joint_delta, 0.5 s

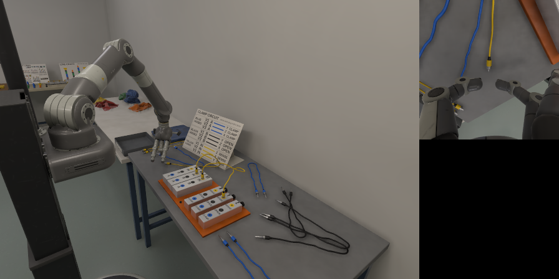R joints -46 60 -17 91 19 38 139, 545 325 944, 0 1 -100, -73 -69 0, 24, tips 0 -25 158, 30 125 157, 0 23 160, -30 125 157. Torso joints 984. Base. Camera -30 -865 1619, 56 72 -41, 80 -60 3

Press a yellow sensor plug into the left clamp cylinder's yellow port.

R495510498496503492506499t500500500i500499500m500500500r500500500 B500500500
